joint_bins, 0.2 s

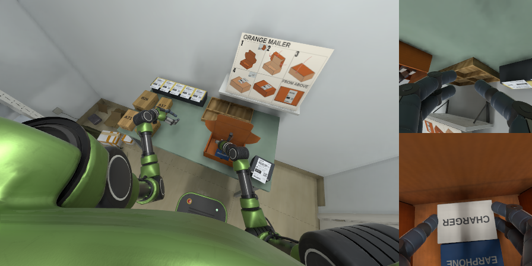R joints -22 -9 108 25 -55 101, 512 -46 885, 54 -8 -84, -13 -99 0, 69, tips 0 -43 145, 12 43 147, -12 43 147. L joints 29 1 107 35 -61 -160, 563 312 977, 41 -61 -68, 82 57 -1, 24, tips 0 21 145, 12 -20 146, -12 -20 146. Torso joints 690. Base. Camera 98 19 1680, 49 14 -86, 27 -96 0

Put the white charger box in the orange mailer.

130 129 118 133 133 120 109 128 128 128 128 128 128 128 128 128 108 125 136 119 129 141 49 128 128 128 128 128 128 128 128 128 128 128 128 128
